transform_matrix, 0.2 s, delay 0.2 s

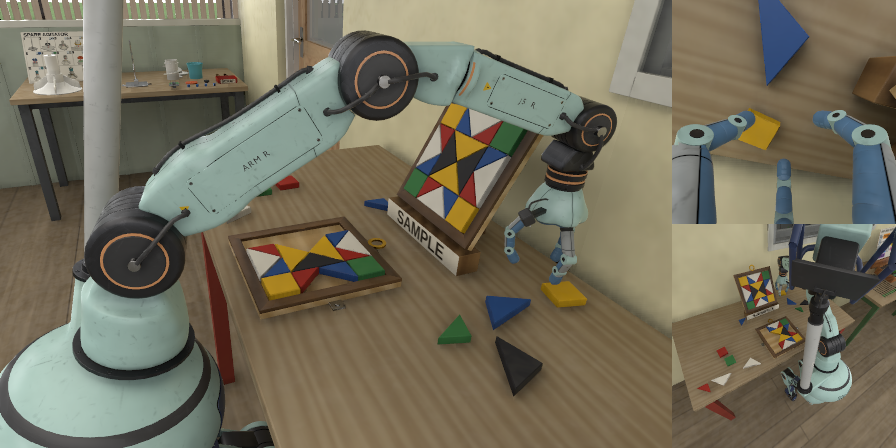R 605 -103 881, 0 0 -100, 28 96 0, 74, tips 0 -45 147, 39 22 146, -39 22 147. Base. Camera -18 -606 1323, 36 81 -47, 92 -39 2
matrix: -0.959 0.284 0.000 0.605 0.284 0.959 0.003 -0.103 0.001 0.003 -1.000 0.881; gripper: 0.074; thumb: 0.000 -0.045 0.147; index: 0.039 0.022 0.146; middle: -0.039 0.022 0.147
base: 0.000 0.000 0.000

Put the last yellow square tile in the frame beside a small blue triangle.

matrix: -0.972 0.234 0.010 0.641 0.234 0.972 0.001 -0.113 -0.010 0.003 -1.000 0.867; gripper: 0.073
